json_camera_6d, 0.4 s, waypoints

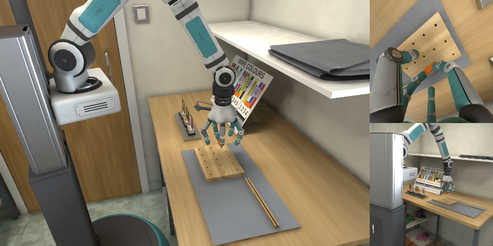R 140 61 970, 4 88 47, 98 -13 16, 94, tips 0 -54 147, 16 -6 146, 33 45 147, -32 45 146, -18 -5 147. Base. Camera 630, -4 -88 -48
{"arm": {"position": [0.140, 0.061, 0.970], "rotation": [-0.200, -0.457, 0.867, 0.979, -0.132, 0.156], "gripper": 0.094, "thumb": [0.000, -0.054, 0.147], "index": [0.016, -0.006, 0.146], "middle": [0.033, 0.045, 0.147], "ring": [-0.032, 0.045, 0.146], "little": [-0.018, -0.005, 0.147]}, "base": [0.000, 0.000, 0.000]}

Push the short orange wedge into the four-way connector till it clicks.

{"arm": {"position": [0.089, 0.002, 1.041], "rotation": [-0.201, -0.464, 0.863, 0.979, -0.134, 0.156], "gripper": 0.094, "thumb": [0.000, -0.053, 0.147], "index": [0.008, -0.005, 0.143], "middle": [0.032, 0.045, 0.147], "ring": [-0.032, 0.045, 0.147], "little": [-0.010, -0.004, 0.144]}, "base": [0.000, -0.001, 0.000]}
